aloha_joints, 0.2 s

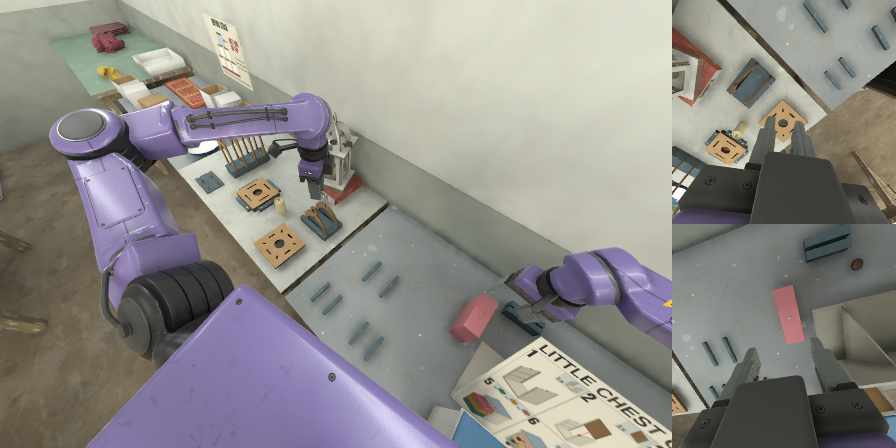R joints 117 56 55 118 71 79 -128, 463 -210 245, 10 5 -99, -28 -96 -8, 68. L joints 137 71 47 117 -44 -104 4, 439 319 326, 1 0 -100, -93 -37 -1, 24. Torso joints 826. Base. Camera 111 40 771, 48 32 -81, 55 -83 0
[2.393, 1.240, 0.823, 2.047, -0.776, -1.807, 0.074, 0.25, 2.041, 0.973, 0.961, 2.066, 1.247, 1.382, -2.233, 0.72, 0.826, 0.000, 0.000, 0.000]

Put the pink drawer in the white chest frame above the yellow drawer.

[2.393, 1.241, 0.823, 2.048, -0.774, -1.808, 0.075, 0.25, 1.890, 0.853, 0.913, 1.906, 1.271, 1.308, -2.322, 0.72, 0.826, 0.000, 0.000, -0.001]
